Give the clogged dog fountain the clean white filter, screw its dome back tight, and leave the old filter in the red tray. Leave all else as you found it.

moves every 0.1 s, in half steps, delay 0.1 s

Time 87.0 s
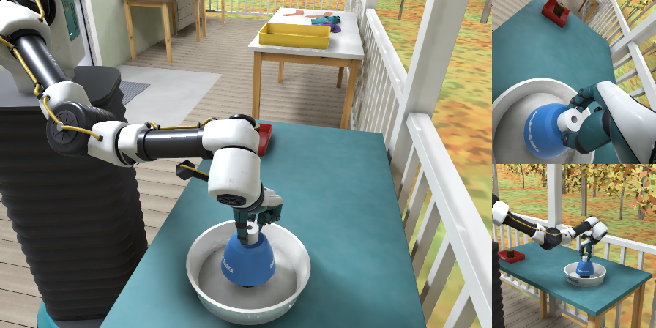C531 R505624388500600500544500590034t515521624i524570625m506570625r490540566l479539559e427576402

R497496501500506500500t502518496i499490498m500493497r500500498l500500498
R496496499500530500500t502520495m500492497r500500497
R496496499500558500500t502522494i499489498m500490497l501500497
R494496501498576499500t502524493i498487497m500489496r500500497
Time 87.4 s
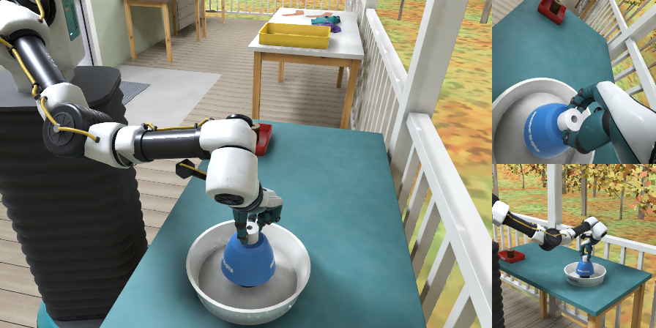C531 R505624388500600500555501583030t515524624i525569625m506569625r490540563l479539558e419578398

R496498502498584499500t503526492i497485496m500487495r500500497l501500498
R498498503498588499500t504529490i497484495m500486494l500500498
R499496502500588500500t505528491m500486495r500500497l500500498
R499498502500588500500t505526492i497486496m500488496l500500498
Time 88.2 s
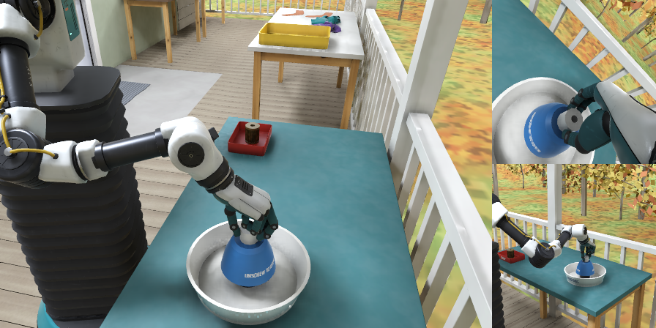C531 R504624388500600500597500475030t515524624i524569625m506569625r490541557l479540552e402592402

R501498503497612501500i498488497m500491497l500501499
R501498503499616502500
R502498501499616502500t502521494i498489497m501492497r499501499
R500498500499616502500
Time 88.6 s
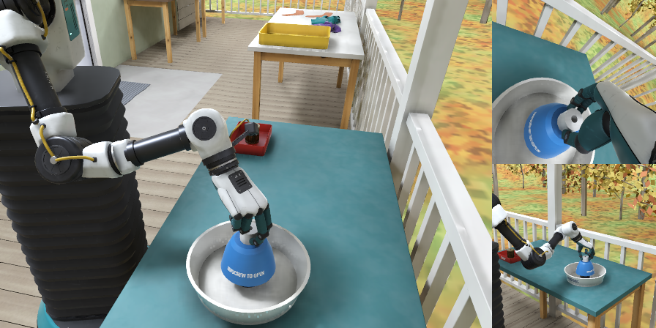C531 R504624388501600501552500414030t515524624i524569625m505568625r490541557l478541551e416599422

R500498500499614502500
R499498502498614503500
R499498502498606503500t505523494r500501499
R499496502499590502500
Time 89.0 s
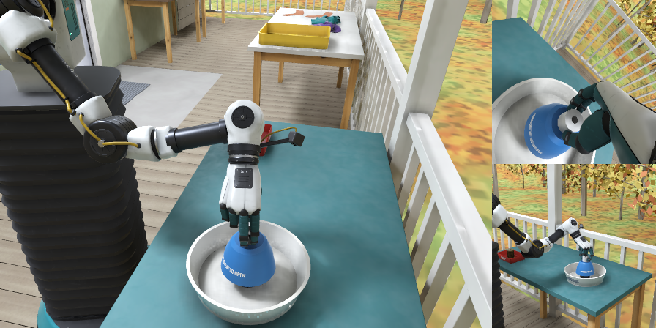C531 R504624388500600500475500403030t513523624i524568625m506568625r490542556l478541551e436590434

R499496502499564502500
R499496502499532502500t507523494m500491497
hold
hold
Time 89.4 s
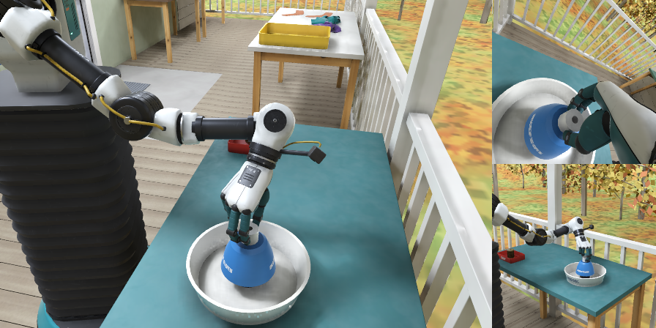C531 R504624388500600499442499419030t513524624i524568625m506569625r490543556l478541551e443582436

Rt505518496i499492498m500493498
R500496500500494500500t501506499i500497499m500498499
R500496500502470501500t499499500i500501500m500501500
R500496500502440501500t500497500i500503500m500503500
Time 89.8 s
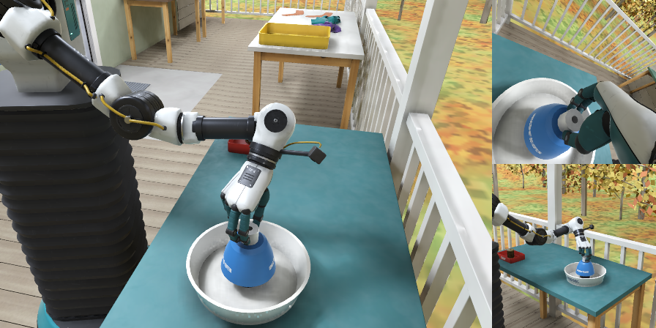C531 R504624388500600499444499417031t513523624i524569625m506569625r490543556l478541551e441584435

R497498501500412500500t500495500i500505500m500505500
R496498502500396500500i500504500
R495496504500386500500
R496494502500386500500t501499500r500499502l500499503
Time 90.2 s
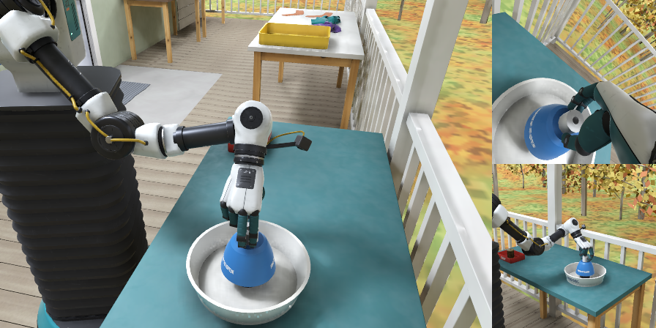C531 R504625388500600500503500400041t513518624i524573625m506574625r490543556l478541551e424597429

R496496502500386500500t502500500i500501500r500498506
R499496502502384501500m500501500r500499504l501498506
R501496503503386499500r500499507
R499496502503386499500i500501500l500500503
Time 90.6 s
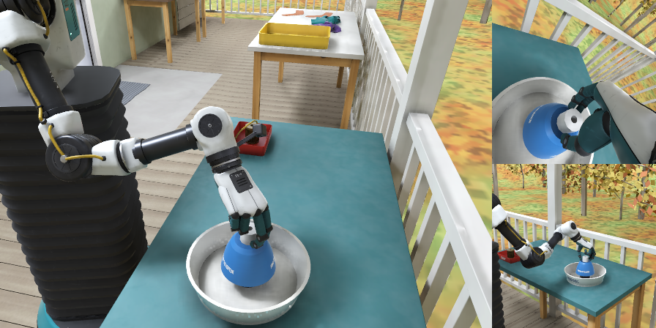C531 R504624388499600499574500432042t515518624i524574625m506575625r490541560l478540556e407597411

R498496503503392499500r500499504l500500502
R499494502503398499500r500500502l500500502
R499496502503404499500
R500496500503408499500
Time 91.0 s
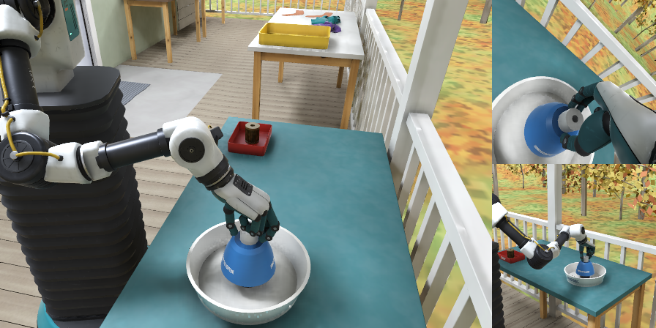C531 R504624388499600499600501501043t515518624i524575625m506575625r490540566l478539559e401586395

R500496500503412499500
R501494498503412499500
R500494500503412499500
R501494503502414501500
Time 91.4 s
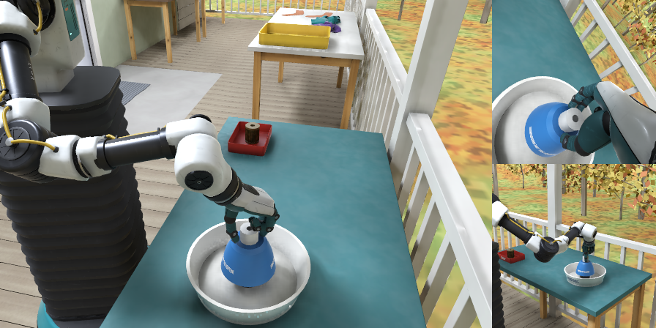C531 R504625388499600499585501552043t515518624i524575625m506575625r490540566l478539559e408581394

R501496503500418500500
R499496504500440500500
R497494505500470500500
hold
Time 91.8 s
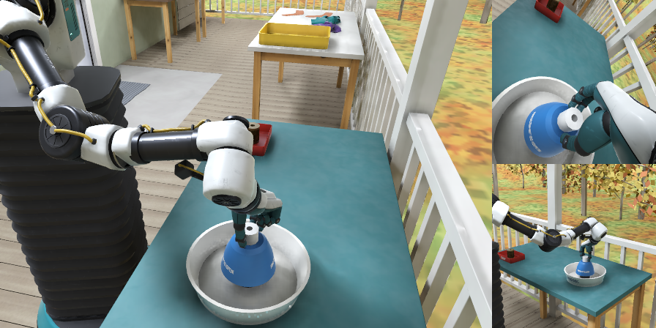C531 R505625388500600500544500590043t515518624i524575625m506575625r490540566l478539559e427576402

R494496501500500500500
R496496502
Rt500507500i500494500m501496500
Rt500510500i500491500
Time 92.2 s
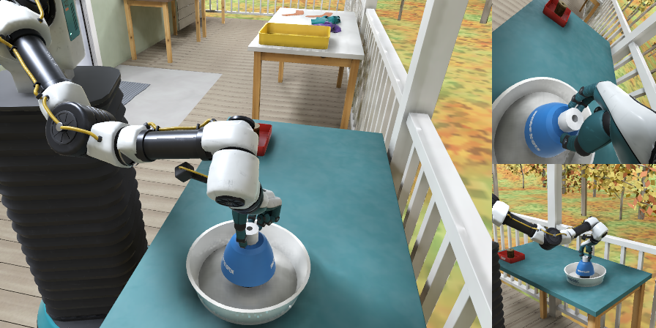C531 R504624388500600500543500590042t515518624i524575625m506575625r490540566l478539559e427575402

R498496503500502500500t500504500i500496500m500496500
Rt500498500i499501500m500496500
R496496502500502500500m500496500
Rt500501500i499500500m500501500
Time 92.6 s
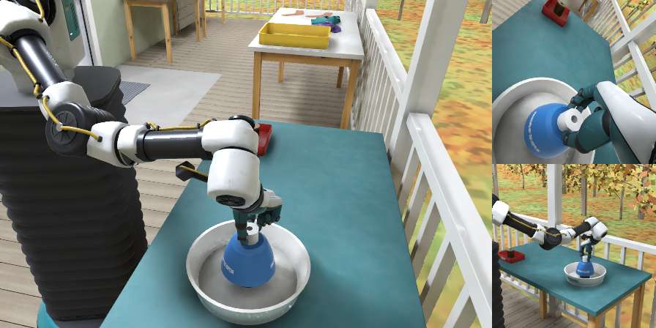C531 R504624388500600500544500590035t515521624i524571625m506571625r490540566l478539559e427576402

R497496501500508500500t501514497i499493499m500495498r500500499l501500499
R497498501498534499500t502522495i499490498m499492497r500500497l501500497
R497498501498560499500t501516497i500492499m499493498
R494496501498578499500t502518496i499491498m500493498r500500497
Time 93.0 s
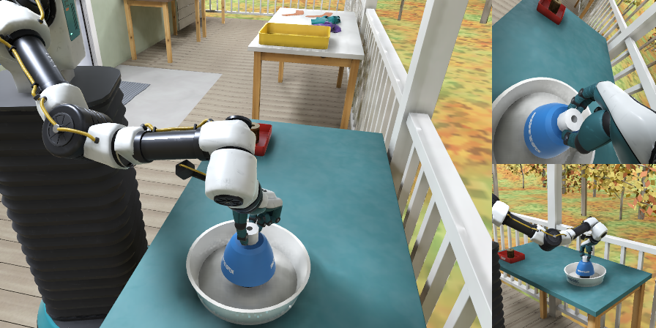C531 R505624388500600499557501582031t515524624i524570625m506569624r490540564l479539557e418579398

R496498502500584500500t502521494i498488497m500491497r500500497l501500498
R498498503500586500500t503524492i498486496m500489496l501501498
R498498503500588500500t504525492m500488496r500500497l500501498
R499498502498588499500t505528490i498483495m500485495l500500498
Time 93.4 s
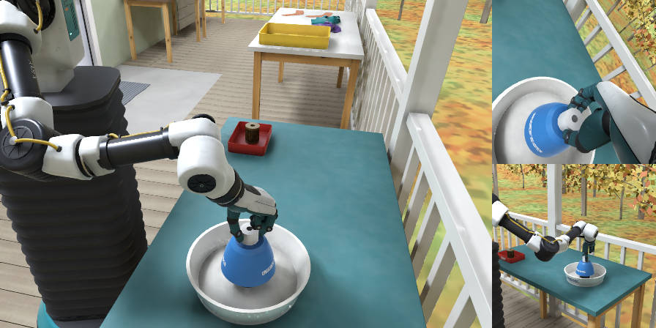C531 R504624388499600500593501538030t514525624i524570625m506569625r490540561l479540555e404583393

R501498503498592499500t505527491i497484496m500486495r500501497l500500498
R501498503498596499500m499487496l500501498
R501498503500602500500t504526492i497485496m499488496r500501498l500501498
R501498503500608500500t504524492i498486496m500489496r500501498
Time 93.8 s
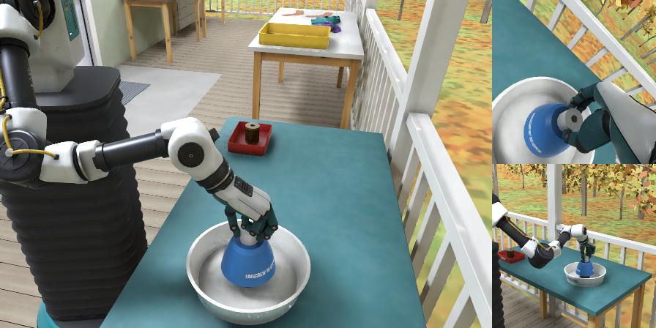C531 R504624388500600500597500474029t515525624i524570625m506569625r490541558l479541552e402593403

R502498501500614500500t503523493i498487497m500490497l500501499
R502498501497616501500t503522494m500491497r499501499
R501498503499614502500t503522494i498489497r499501499
R501498503499614502500t503522494m500493497
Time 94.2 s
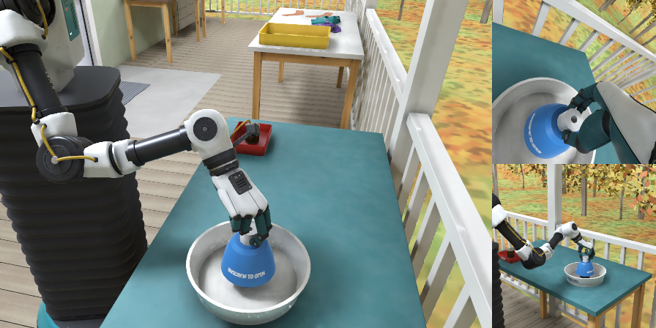C531 R504625388501600500550500414030t514524624i523569625m506568625r490542556l478542551e417599423

R500498500499616502500t503521495m500493498
R499498502498614503500i499491498r500501500
R499498502499606502500t505522494i499491498
R499498502499588502500
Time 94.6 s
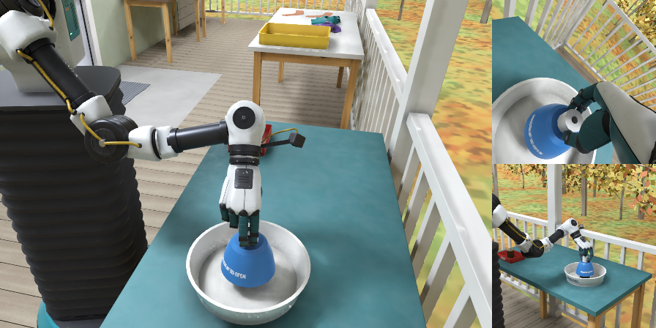C531 R504625388501600500474500403030t513523624i524568625m506568625r490543556l478542551e436590434

R499498502501562503500
R499498502501528503500
Rt506520495
R497496501
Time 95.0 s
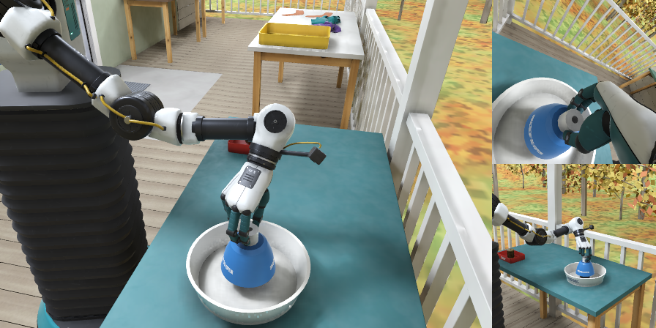C531 R504625388500600499442499419030t513524624i524569625m506569625r490543556l478542551e443582436

hold
hold
Rt505515497i499493498m500495498
R497498501500496500500t501504500i500498500m500498500
R500498500500472500500t500499500i500501500m500501500
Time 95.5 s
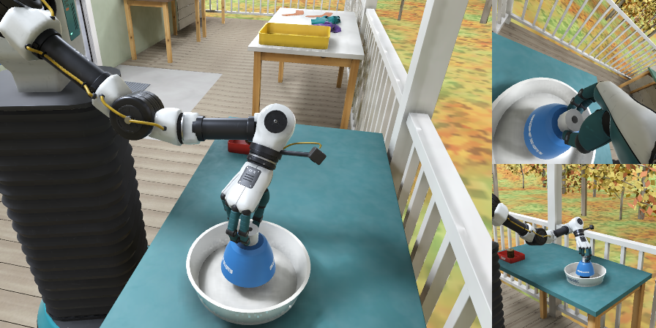C531 R504625388500600499442499419030t513523624i524569625m506569625r490543556l478542551e443583436

R500498500502442501500t500497500i500504500m500504500
R497498501502412501500t500495500i500506500m500506500
R496498502502394501500t501496500m501506500r500500503l500500503
R495496504502386501500t502497500m501503500r500497506l501498505
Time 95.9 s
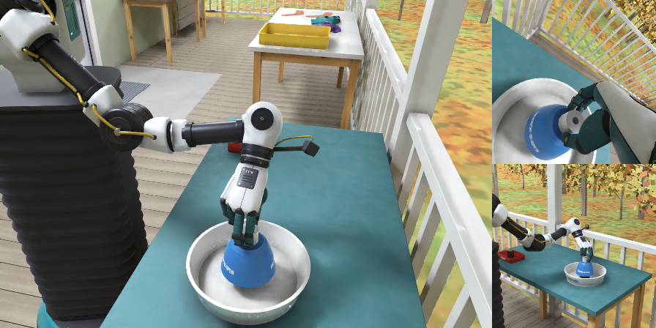C531 R505625388500600500482499402040t513519625i524574625m506573625r490543556l478542551e429594432

R496494502500384500500t502500500r500499504l501497505
R498496503500384500500r500498505l501498504
R498498503500384500500r500499505l500500503
R501496503503386499500r500499503l500500502
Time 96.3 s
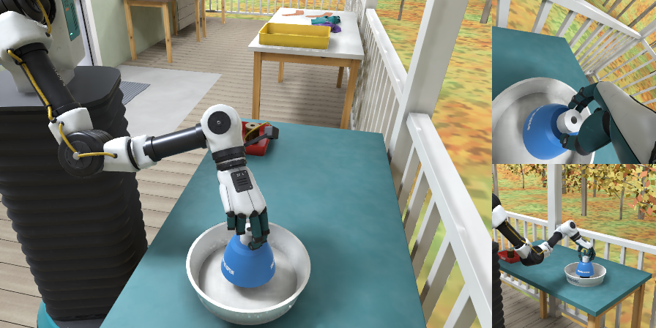C531 R504625388499600499558499419043t515518625i524575625m507576625r490541563l479539557e411599417

R499496502503386499500r500500502l500500502
R499494502503390499500
R498496503503396499500r500500501
R499496502503404499500
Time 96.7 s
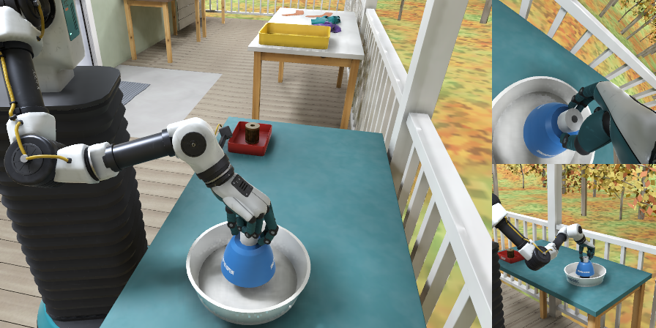C531 R504625388499600499597500474043t515518625i524575625m507576625r490540566l478539559e402592401

R499496502503410499500
R502494501503412499500
R500494500502412501500
R500494500502410501500
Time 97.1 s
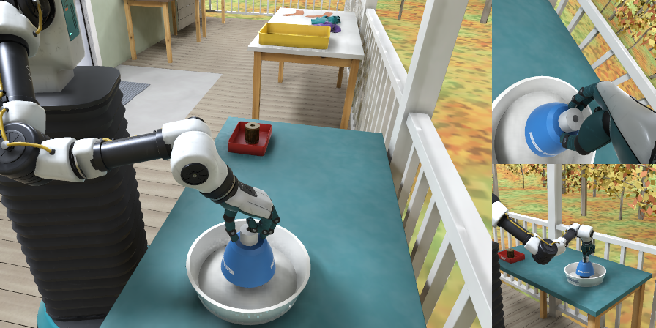C531 R504625388499600499589501545043t515518625i524575625m507575625r490540566l478539559e408581394

R501494503503414499500
R499494504503420499500
R499494504500440500500
R498494506500468500500
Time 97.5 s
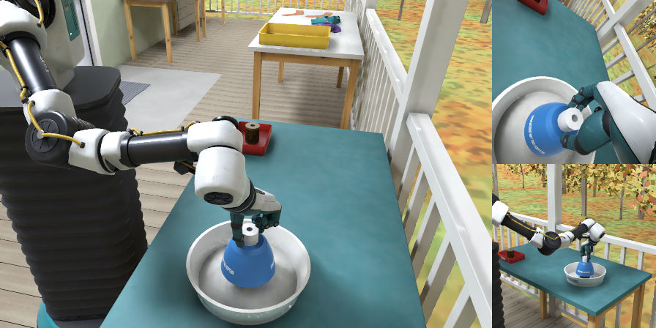C531 R504625388500600500551500586043t515518625i524575625m507575625r490540566l478539559e425576402

hold
R494496501
hold
Rt500506500i500495500m500495500
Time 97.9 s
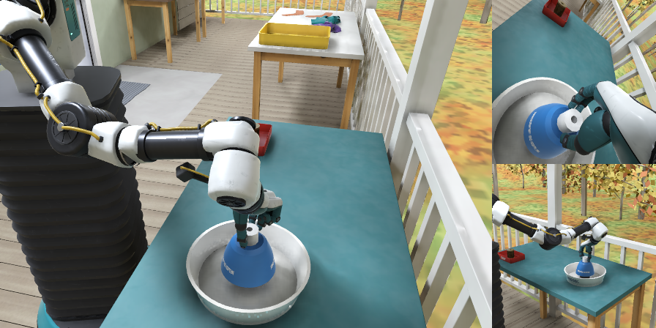C531 R504625388500600500543500590043t515518625i524575625m507575625r490540566l478539559e427576402

hold
Rt500506500i500495500m500495500
Rt500502500i500494500m500495500
R496496502500502500500t500506498i499497499m500497499
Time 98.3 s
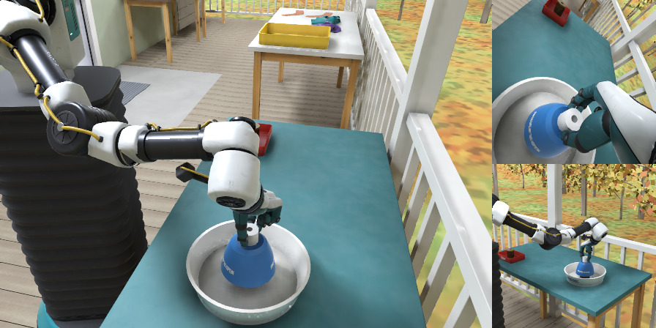C531 R505625388500600500544500590033t515522625i524570626m507571626r490540566l478539559e427576403

Rt501519495i499491498m499492497r500500498l501500498
R497496501498506499500t503531490i498487496m499487495r500500497
R497496501498530499500t503530490i498485496l501500497
R497496501498558499500i498484496m500486495r500500497
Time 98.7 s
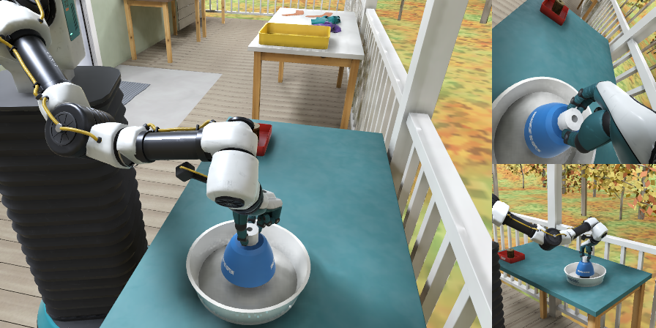C531 R504625388500600499547501588030t515525624i524570625m506569625r490540564l479539558e426576402

R497496501500576500500i498485496r500500497l501500498
R496496502500584500500t503526492m500488496l500500498
R498496503500586500500t502524493i497487496m500489496r500500497l500500498
R498496503498588499500t503522494i497488497l500500498
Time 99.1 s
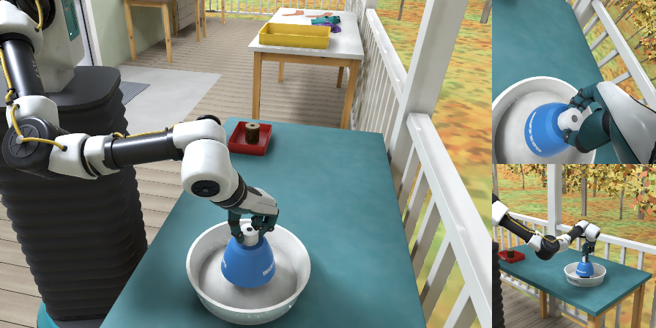C531 R504625388499600500589501546030t514525624i525569625m506569625r490540560l479539555e407582394

R499496502498588499500t503520495i498489498m500491497r500501497l500501498
R499498502498590499500t503519495i498490498l500501498
R499498502498596499500r500501498
R501498503498602499500t502518495m500492497r500501498l500501499
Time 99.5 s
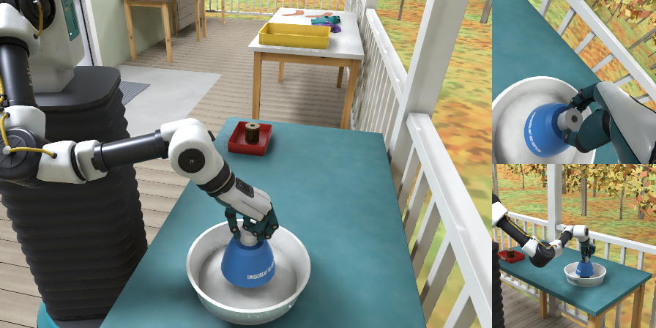C531 R504625388500600500599500485030t515524624i524570626m506569625r490541558l478540552e401590399

R501498503500608500500l500501499
R502498501500614500500r500501499
R500498500499614502500r499502499
R499498502499616502500t503520495
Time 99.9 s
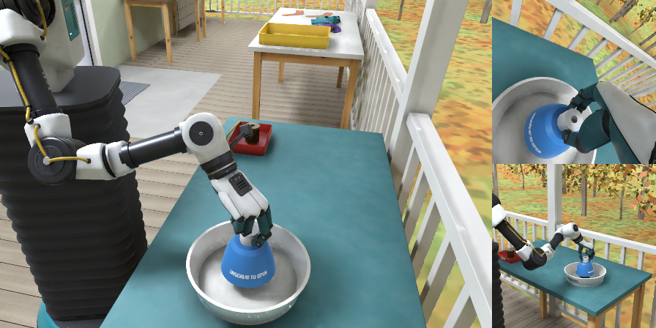C531 R504625388501600501560500420030t514523624i524569626m506569625r490542556l478541551e412599418

R499498502499614502500t503521494
R499498502498614503500
R500498500498614503500
R499498502499608502500t504522494
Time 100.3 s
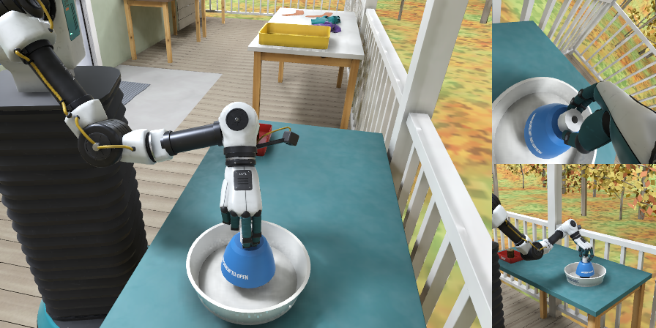C531 R504625388500600500485500401030t513523624i524568625m506569625r490543556l478541551e431594432

R499496502499592502500
R497496501501564503500t506523494i499490497m500491497
R497496501502532501500
hold
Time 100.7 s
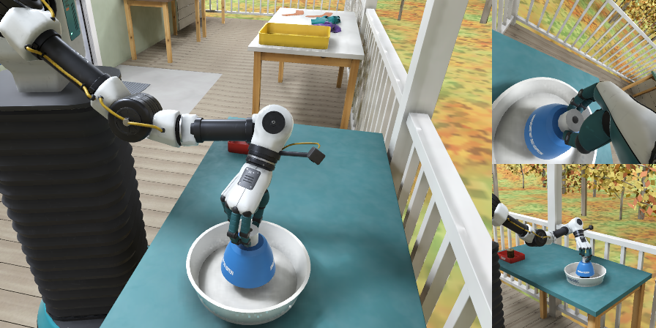C531 R504625388500600500442500419030t513524624i524568625m506569625r490543556l478541551e443582436

hold
Rt505518496i499493498m500493498
R499496502500492500500t502506499i499498499m500498499
R499496502500466500500t500499500i500501500m500501500
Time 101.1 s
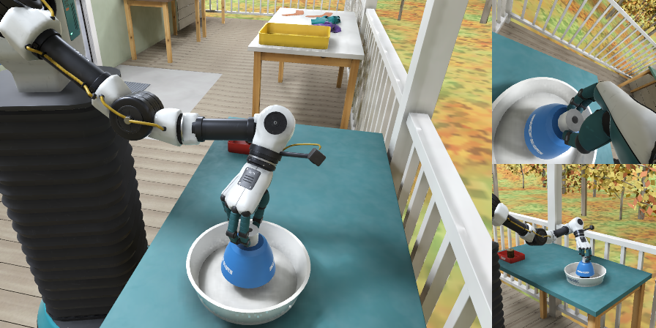C531 R504625388500600499442500418031t513523624i524568625m506569625r490543556l478541551e442583435

R499496502502434501500t500497500i500503500m500503500
R497496501502406501500t500495500i500504500m500505500
R496498502501388503500t501496500i500506500m500505500r500498504l500499502
R496498502499380502500i500504500m500503500r500499504l501498505
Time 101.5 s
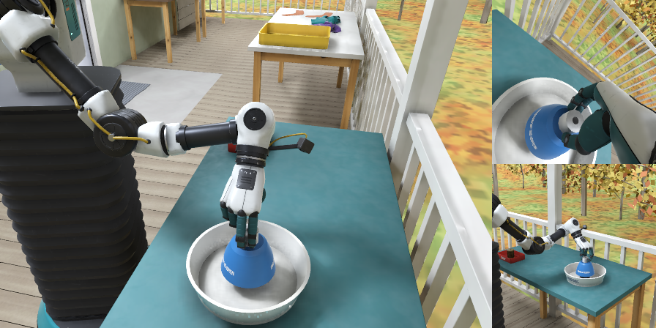C531 R504625388500600500497500400040t513519624i524573625m506574625r490542557l478541552e428595431

R496496502500380500500t501499500r500498507l500499504
R496496502503380499500t501500500
R499496502503380499500t501501500r500500503l500500502
R501496503502382501500r500500502
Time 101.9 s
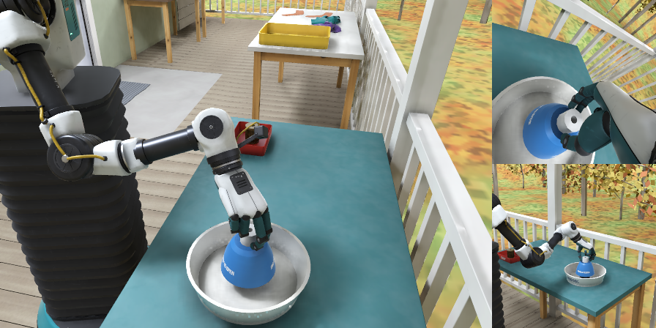C531 R504625388499600499565500424043t514518624i524575625m506575625r490540563l478540556e413600420

R499496504503386499500r500500502
R498496503503394499500l501500502
R499496502503402499500r500500502
R500496500503406499500
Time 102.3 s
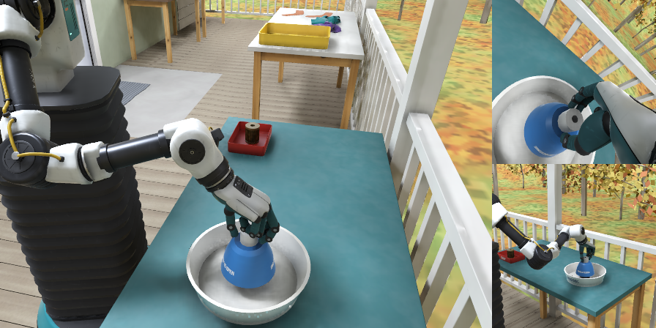C531 R504625388499600498600501499042t515518624i524575625m506575625r490540565l479540558e401588397

R500496500503410499500l500500501
R500496500503412499500l500499501
R500496500503412499500
R499494502503410499500
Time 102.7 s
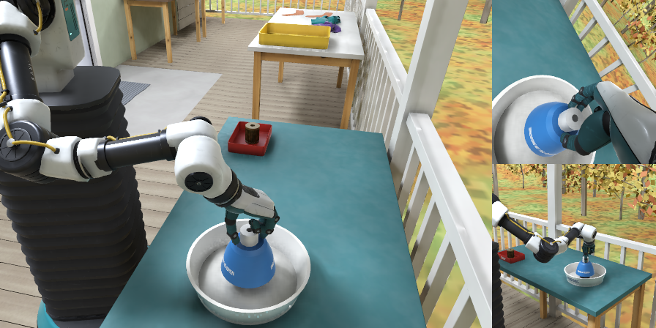C531 R504626388499600499586501551042t515518624i524575625m506575625r490540566l478539559e406582394

R501494503502412501500
R499494504502422501500
R498494506502436501500
R497496505500446500500
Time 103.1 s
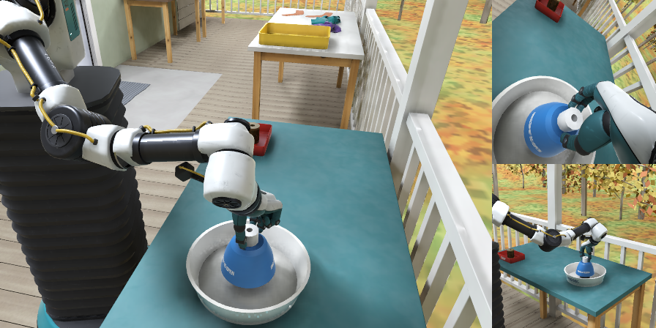C531 R505625388500600500540500592042t515518624i524575625m506575625r490540566l478539560e429575403

R497494505500464500500
hold
hold
R493496503
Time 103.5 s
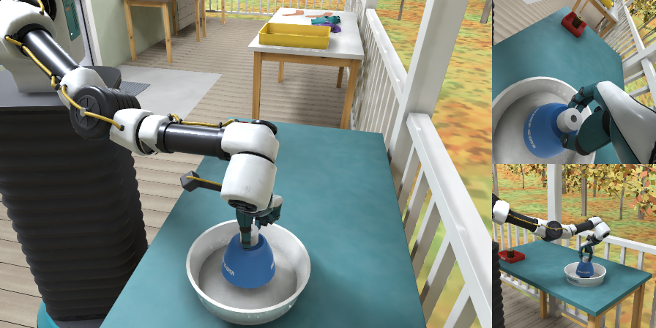C531 R505625388500600500525500597042t515518624i524575625m506575625r490540566l478539560e437569407

R495496504
hold
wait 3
R493494503
hold
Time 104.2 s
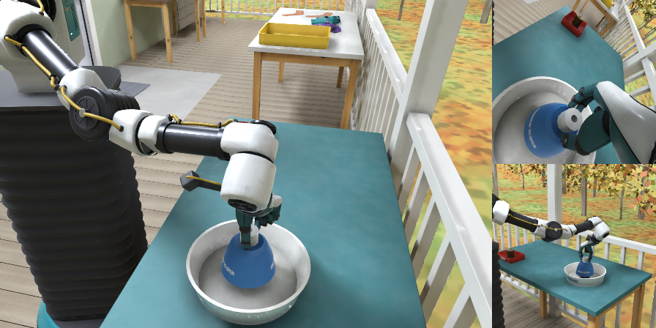C531 R505625388500600500525500597042t515518624i524575625m506575625r490540566l478539560e436569407

hold
R497496505
hold
Rt500505500i499490500m500490500
hold
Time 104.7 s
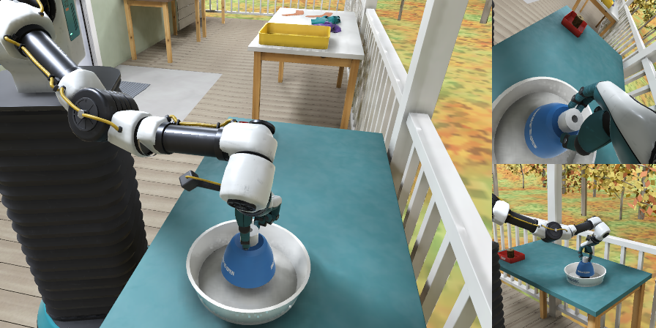C531 R504625388500600500525500597042t515518624i524575625m506575625r490540566l478539560e436570407

Rt500505500i500495500m500495500
Rt500501500i500499500
R494496501498502499500t501513497i499494498m500495498r500500498l501500499
Rt502525493i498487497m499488496r500500497l501500497
